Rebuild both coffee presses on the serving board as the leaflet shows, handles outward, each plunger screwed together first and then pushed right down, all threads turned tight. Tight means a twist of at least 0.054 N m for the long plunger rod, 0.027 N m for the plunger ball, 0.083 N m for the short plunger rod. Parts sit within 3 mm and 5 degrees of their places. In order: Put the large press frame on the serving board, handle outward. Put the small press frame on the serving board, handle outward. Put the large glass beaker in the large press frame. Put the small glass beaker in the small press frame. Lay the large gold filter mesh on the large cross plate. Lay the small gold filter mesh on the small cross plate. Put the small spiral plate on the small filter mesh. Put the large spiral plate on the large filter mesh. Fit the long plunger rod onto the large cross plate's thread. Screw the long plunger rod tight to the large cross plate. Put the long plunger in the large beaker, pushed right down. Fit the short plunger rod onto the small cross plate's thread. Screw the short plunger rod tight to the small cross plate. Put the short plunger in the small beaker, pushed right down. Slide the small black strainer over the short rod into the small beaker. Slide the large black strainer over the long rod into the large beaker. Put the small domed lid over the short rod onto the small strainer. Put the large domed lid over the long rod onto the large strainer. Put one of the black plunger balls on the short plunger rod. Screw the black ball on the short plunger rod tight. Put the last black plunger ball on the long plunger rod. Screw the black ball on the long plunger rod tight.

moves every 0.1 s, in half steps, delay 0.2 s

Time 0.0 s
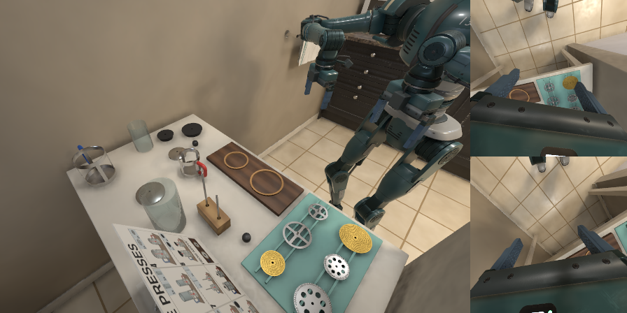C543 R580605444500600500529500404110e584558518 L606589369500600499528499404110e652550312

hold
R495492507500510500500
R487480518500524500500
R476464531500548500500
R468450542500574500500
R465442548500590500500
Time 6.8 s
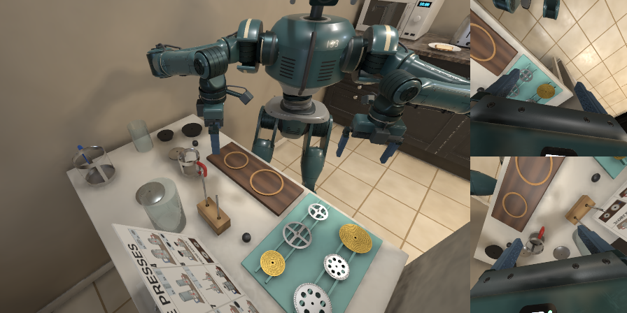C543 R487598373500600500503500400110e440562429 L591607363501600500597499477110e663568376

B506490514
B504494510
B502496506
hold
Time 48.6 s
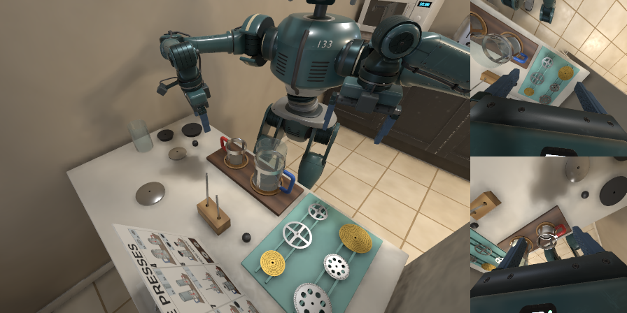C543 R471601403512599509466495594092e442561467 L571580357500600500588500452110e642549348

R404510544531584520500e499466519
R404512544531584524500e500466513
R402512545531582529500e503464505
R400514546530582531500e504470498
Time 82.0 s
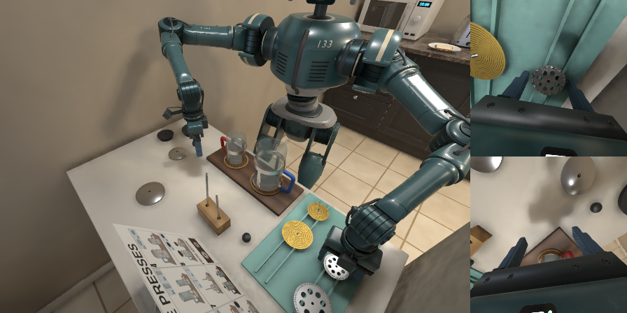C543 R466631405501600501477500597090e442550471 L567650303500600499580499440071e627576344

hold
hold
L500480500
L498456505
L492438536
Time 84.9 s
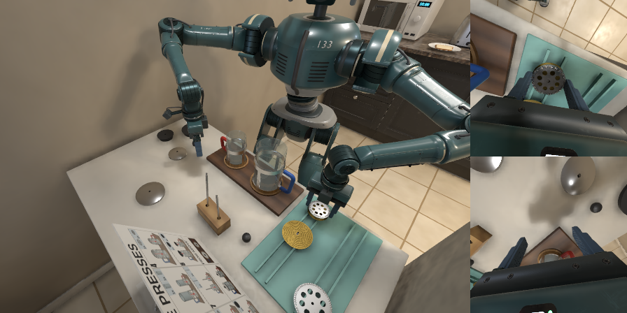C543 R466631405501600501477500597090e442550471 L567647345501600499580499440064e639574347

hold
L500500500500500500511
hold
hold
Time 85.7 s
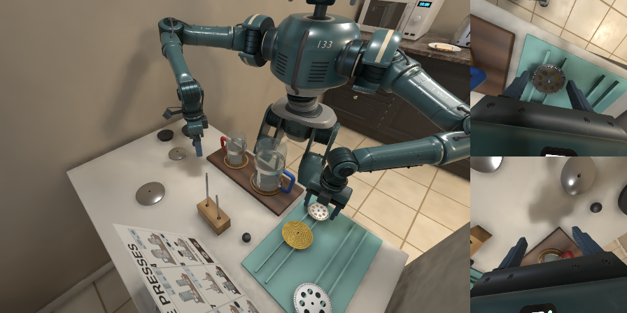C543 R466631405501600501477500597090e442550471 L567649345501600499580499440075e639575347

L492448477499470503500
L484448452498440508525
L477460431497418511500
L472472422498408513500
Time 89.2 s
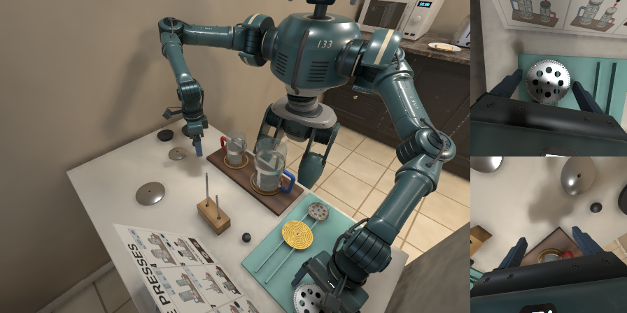C543 R466631405501600501477500597090e442550471 L544649281472594481445501584100e611583345

hold
hold
hold
hold
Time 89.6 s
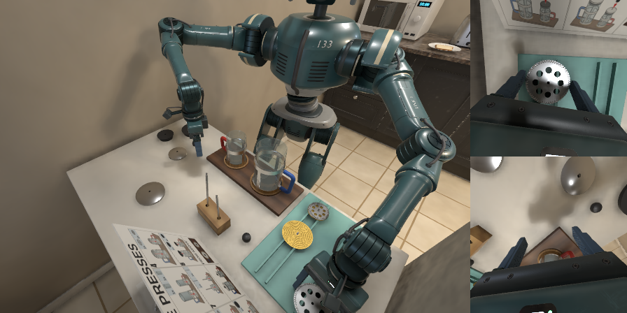C543 R466631405501600501477500597090e442550471 L544649281472594481445501584086e611583345

hold
L500482500500500500496
L501462506500504500500
L512446535500512500500
L524444571500522500500
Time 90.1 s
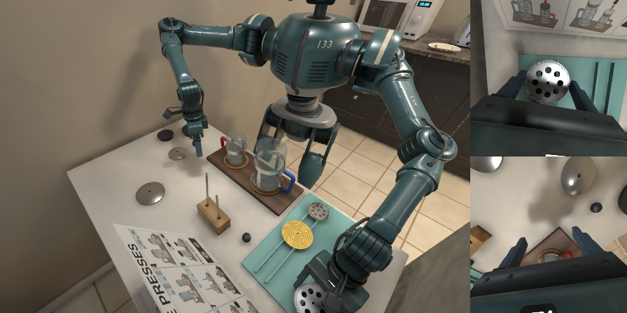C543 R466631405501600501477500597090e442550471 L544647282472594481445501584086e612583345

L535454599500534500500
L538468618502540499500
L542484625502542499500e594482523
L541496623503542501500e581482525
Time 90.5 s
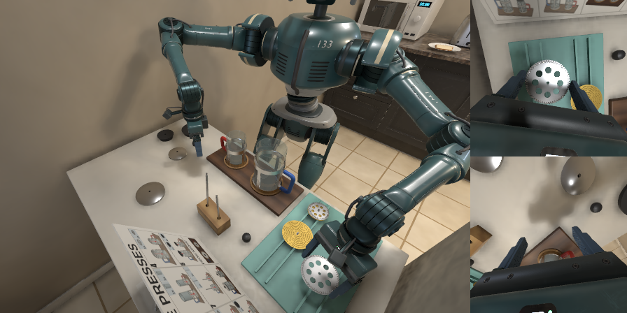C543 R466631405501600501477500597090e442550471 L550636297469594485462502593086e627579345

L537512612503536501500
L531526592502528499500
L518528556502518499500
L505518522
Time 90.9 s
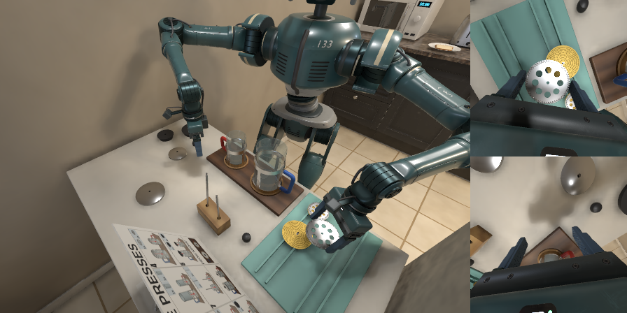C543 R466630405501600500477500597090e442550471 L558637322467594495488502599086e645576350

L500510504
hold
L500500500
hold
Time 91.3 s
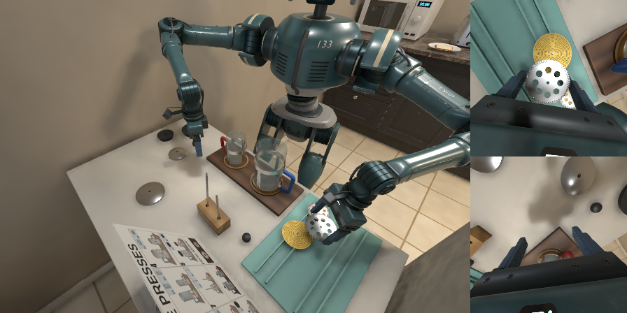C543 R466631405501600501477500597090e442550471 L560640326467594497494501600086e648576352

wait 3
L488500499
L472502499
L452504496
L438508494
L441514495
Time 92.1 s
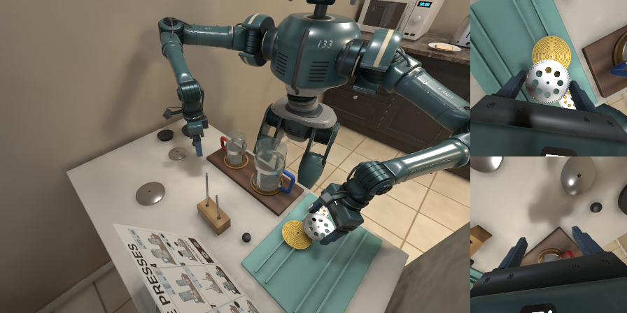C543 R466630405501600501477500597090e442550471 L557641326467594497494501600086e646577351

L453520498
L477520499499500503500
L493520499
L502518499
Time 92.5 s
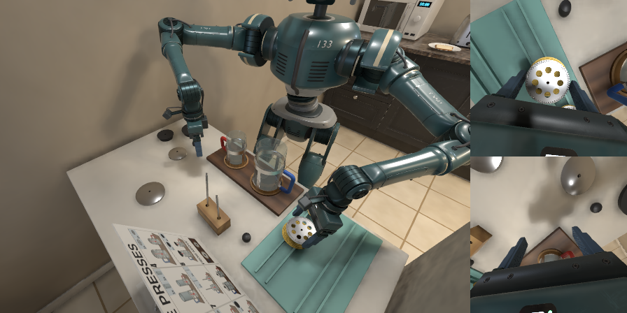C543 R466631405501600501477500597090e442550471 L545643325467594497494501600086e635581347

L500518500
hold
L500504500
hold
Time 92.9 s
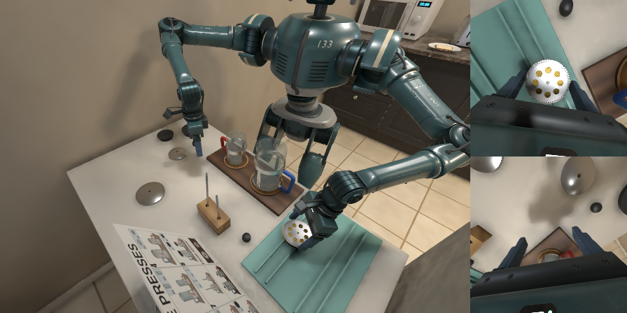C543 R466631405501600501477500597090e442550471 L544647325466594497494501600086e634583348

hold
L500500500500500500512
hold
hold
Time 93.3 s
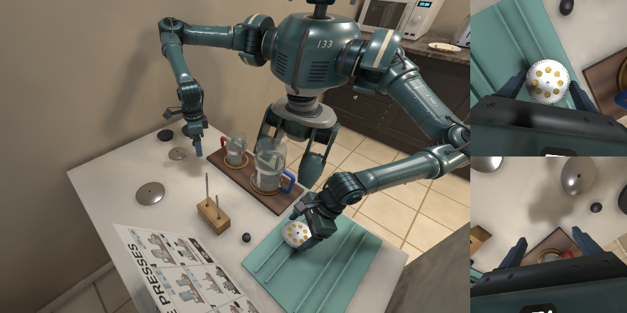C543 R466631405501600501477500597090e442550471 L544648325466594497494501600086e634583348

hold
L500488500
L500466500
L488436504504492498500
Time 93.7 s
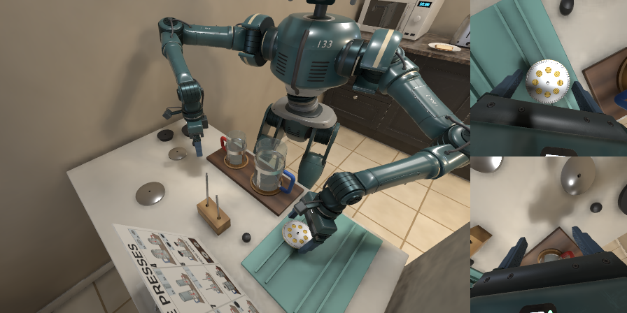C543 R466631405501600501477500597090e442550471 L544648325466594497494501600098e634583348

L465410512508480494500
L438396519511468492460
L417402528515458490460e407464475
L406412532517452489460e389462479
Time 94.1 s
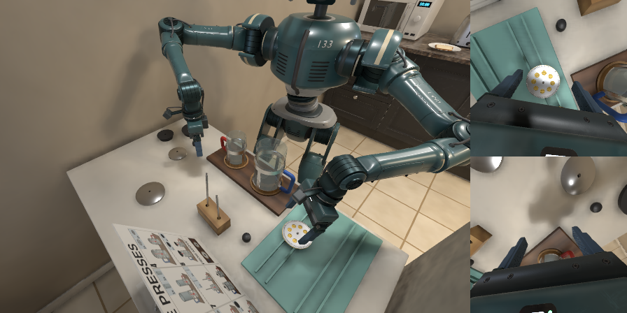C543 R466630405501600501477500597090e442550471 L539633327468595497484498599098e632579346

L399418536516448487460e372460489
L394424538514446488460
L391430538511446487460
L388434537511446487467
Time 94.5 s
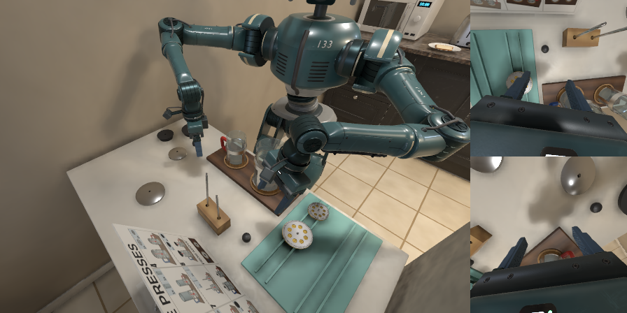C543 R466631405501600501477500597090e442550471 L519614334478597498450490586066e609571342

L385438539510448488500
L387452539506454490500
L394468536505462493500
L421486526502474495500
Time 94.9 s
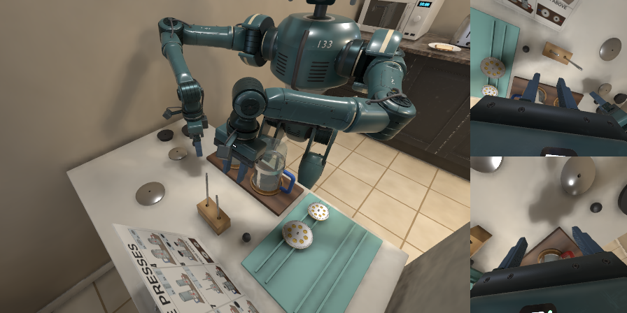C543 R466631405501600501477500597090e442550471 L495600343487599499420491560030e579562349

L459502513501486497500
L488510502500494500500
hold
hold
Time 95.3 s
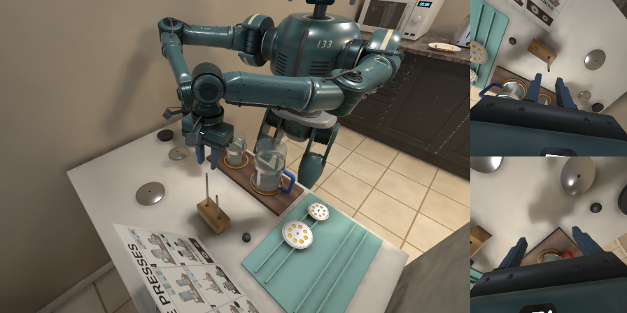C543 R466631405501600501477500597090e442550471 L482597348492600499411493545028e559556363

hold
hold
hold
hold
hold
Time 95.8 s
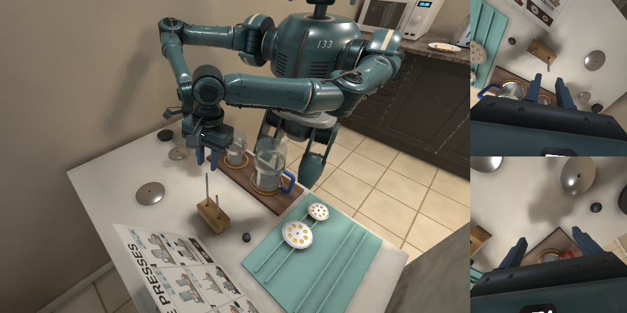C543 R466631405501600501477500597090e442550471 L482598347491600499411493545028e559556363

L494514492
L488528486
L491548491501500497500
L496556497
L500548500
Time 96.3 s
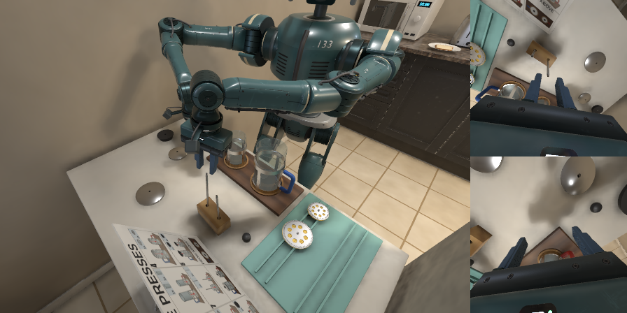C543 R466631405501600501477500597090e442550471 L481601346491600499411493545028e558557365

L500530500
L500514500
hold
hold
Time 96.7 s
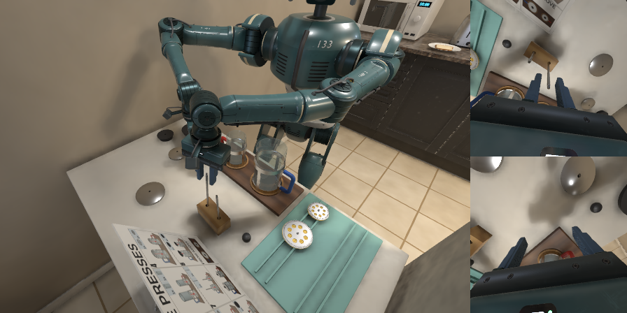C543 R466631405501600501477500597090e442550471 L480611345492600499411494545028e557562365

L500498500500500500472
hold
hold
L500500500
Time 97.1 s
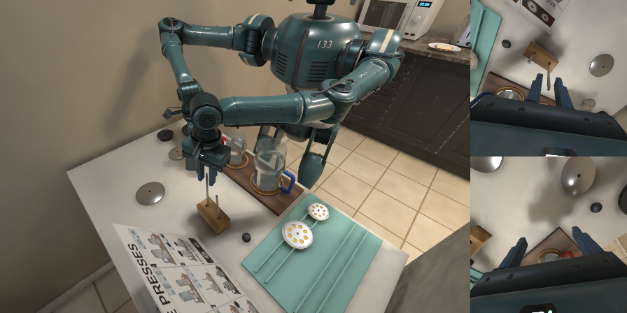C543 R466631405501600501477500597090e442550471 L480611345492600499411494545020e557562365

hold
hold
hold
hold
